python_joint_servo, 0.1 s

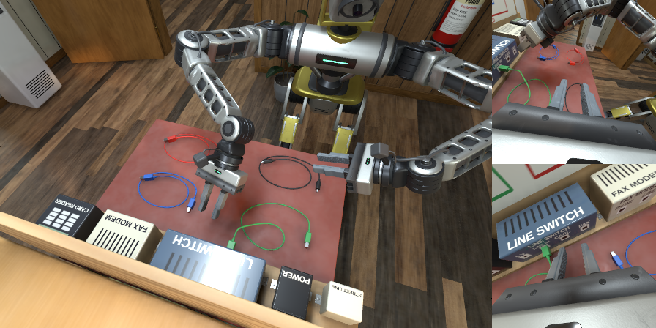R joints 110 35 -112 88 -117 63 77, 637 -209 110, 69 -15 -71, -24 -97 -2, 29. L joints 107 42 -109 90 -7 51 -83, 467 22 174, -11 -93 -34, -99 12 0, 27. Torso joints 223. Base. Camera 867 -15 702, -53 -21 -82, -32 95 -4
right.servo_j([1.922, 0.614, -1.953, 1.543, -2.044, 1.108, 1.348])
right.gripper.move(0.029)
left.servo_j([1.868, 0.729, -1.905, 1.576, -0.125, 0.894, -1.451])
left.gripper.move(0.027)
torso.move(0.223)
base.move(0.000, 0.000, 0.000)

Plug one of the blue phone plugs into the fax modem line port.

right.servo_j([1.970, 0.704, -1.985, 1.585, -2.008, 1.248, 1.449])
left.servo_j([1.869, 0.729, -1.906, 1.577, -0.126, 0.894, -1.450])
